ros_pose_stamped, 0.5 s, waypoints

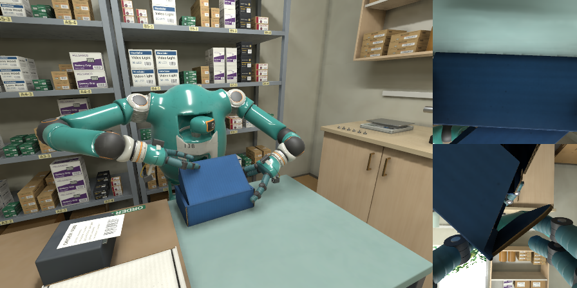R 430 -107 142, -5 92 -40, -99 -9 -8, 46, tips 0 -32 146, 12 32 147, -12 31 147. L 468 56 38, -1 -87 -50, 100 -1 0, 126, tips 0 75 145, 12 -75 146, -12 -77 145. Base. Camera 1022 -242 392, -89 33 -30, 36 93 -3
right_pose: {position: {x: 0.4303, y: -0.1070, z: 0.1419}, orientation: {x: -0.631, y: 0.548, z: 0.382, w: 0.394}}
right_gripper: {position: 0.0457}
right_thumb: {thumb_x: 0.0000, thumb_y: -0.0316, thumb_z: 0.1457}
right_index: {index_x: 0.0115, index_y: 0.0318, index_z: 0.1470}
right_middle: {middle_x: -0.0115, middle_y: 0.0306, middle_z: 0.1468}
left_pose: {position: {x: 0.4675, y: 0.0555, z: 0.0378}, orientation: {x: 0.615, y: 0.609, z: -0.355, w: 0.353}}
left_gripper: {position: 0.1261}
left_thumb: {thumb_x: 0.0000, thumb_y: 0.0750, thumb_z: 0.1447}
left_index: {index_x: 0.0115, index_y: -0.0749, index_z: 0.1464}
left_middle: {middle_x: -0.0115, middle_y: -0.0766, middle_z: 0.1452}
base: {forward: 0.0000, left: 0.0000, turn_left: 0.000}

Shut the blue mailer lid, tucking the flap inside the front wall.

right_pose: {position: {x: 0.4485, y: -0.1061, z: 0.1177}, orientation: {x: -0.630, y: 0.550, z: 0.382, w: 0.393}}
right_gripper: {position: 0.0429}
right_thumb: {thumb_x: 0.0000, thumb_y: -0.0306, thumb_z: 0.1447}
right_index: {index_x: 0.0115, index_y: 0.0269, index_z: 0.1458}
right_middle: {middle_x: -0.0115, middle_y: 0.0307, middle_z: 0.1470}
left_pose: {position: {x: 0.4678, y: 0.0553, z: 0.0377}, orientation: {x: 0.615, y: 0.610, z: -0.354, w: 0.353}}
left_gripper: {position: 0.1187}
left_thumb: {thumb_x: 0.0000, thumb_y: 0.0621, thumb_z: 0.1489}
left_index: {index_x: 0.0115, index_y: -0.0637, index_z: 0.1504}
left_middle: {middle_x: -0.0115, middle_y: -0.0639, middle_z: 0.1499}
base: {forward: 0.0000, left: 0.0002, turn_left: 0.000}
